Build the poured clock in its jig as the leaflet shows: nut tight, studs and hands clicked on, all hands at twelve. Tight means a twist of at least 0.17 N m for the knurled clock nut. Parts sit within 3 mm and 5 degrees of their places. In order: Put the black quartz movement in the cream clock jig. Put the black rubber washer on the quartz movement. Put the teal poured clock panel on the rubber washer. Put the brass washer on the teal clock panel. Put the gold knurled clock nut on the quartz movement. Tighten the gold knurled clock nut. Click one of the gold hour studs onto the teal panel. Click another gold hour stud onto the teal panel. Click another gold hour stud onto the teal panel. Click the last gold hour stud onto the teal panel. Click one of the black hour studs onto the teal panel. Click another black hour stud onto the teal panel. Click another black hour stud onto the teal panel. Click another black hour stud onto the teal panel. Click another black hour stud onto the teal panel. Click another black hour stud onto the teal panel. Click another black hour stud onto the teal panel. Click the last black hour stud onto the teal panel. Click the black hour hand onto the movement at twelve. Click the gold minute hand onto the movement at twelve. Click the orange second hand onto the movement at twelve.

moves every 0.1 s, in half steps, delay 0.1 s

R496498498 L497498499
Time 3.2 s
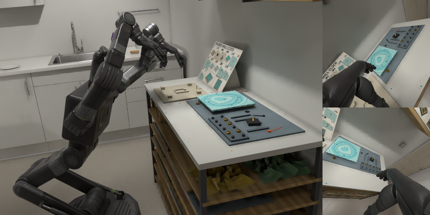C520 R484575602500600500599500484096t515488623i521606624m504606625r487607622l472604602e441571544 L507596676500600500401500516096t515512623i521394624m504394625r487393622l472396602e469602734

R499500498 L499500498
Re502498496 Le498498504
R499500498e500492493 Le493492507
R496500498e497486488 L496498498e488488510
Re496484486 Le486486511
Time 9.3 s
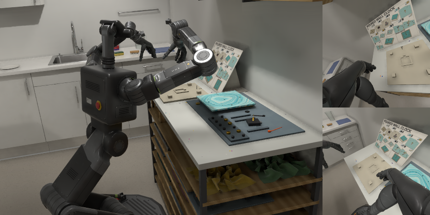C520 R506587678437576518561534571096t515488623i521606624m504606625r487607622l472604602e544575583 L471596741500600500423500436096t515512623i521394624m504394625r487393622l472396602e386586746

R518492491525520579500e513578432
R535484487526526584500e504572426
R550476482524532585500e495566420
R569470477523538590500e488560415
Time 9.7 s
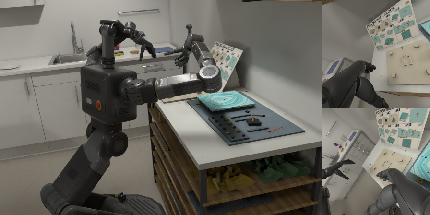C520 R509584678411526538546552572096t515488623i521606624m504606625r487607622l472604602e546590569 L471596741500600500423500436096t515512623i521394624m504394625r487393622l472396602e386586746

R585462473522544593500e481550419
R605456467521548598500e475538421
R617450460520548601500e472522428
R626450452520548604500e471510433
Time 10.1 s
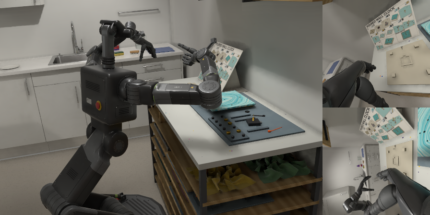C520 R528574673433461563527566570096t515488623i521606624m504606625r487607622l472604602e543601551 L471596740500600500423500436096t515512623i521394624m504394625r487393622l472396602e386586746

R627456446520546608500e473502444
R626466440522542607500e475498454
R621478433523538609500
R612496430525536608500
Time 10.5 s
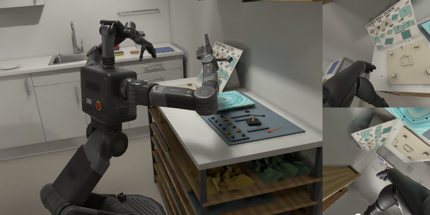C520 R558563662504424565498565576096t515488623i521606624m504606625r487607622l472604602e537602539 L471596740500600500424500436096t515512623i521394624m504394625r487393622l472396602e387586746

R599516429524534606500
R586536427524534606500
R575554425524534606500
R559572426522534600500
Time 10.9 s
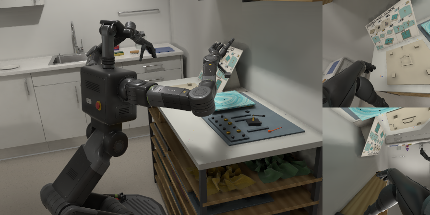C520 R583567646573447542476539589096t515488623i521606624m504606625r487607622l472604602e532599532 L471596740500600500423500436096t515512623i521394624m504394625r487393622l472396602e387586746

R546580427520534597500
R530586433518534593500
R517584439516534590500
R506582443513534587500
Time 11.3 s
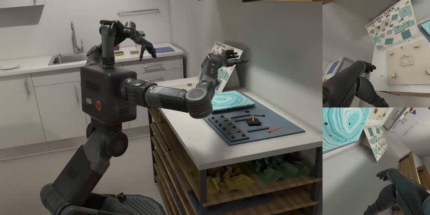C520 R594587630598507516483508598096t515488623i521606624m504606625r487607622l472604602e529599527 L471596740500600500423500436096t515512623i521394624m504394625r487393622l472396602e387586746

R497576452512530581500
R491568461508526576500e504506507
R485560467508524571500
R479550475506520568500
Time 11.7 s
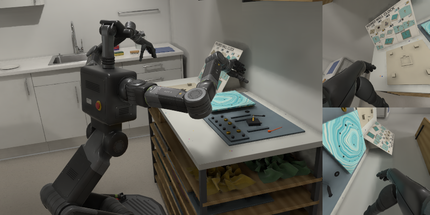C520 R594606618579562499505495600096t515488623i521606624m504606625r487607622l472604602e528599527 L471596740500600500424500436096t515512623i521394624m504394625r487393622l472396602e387586746

R475538480507516562500
R471530485506512558500
R471524488506510553500
R473518491506506546500
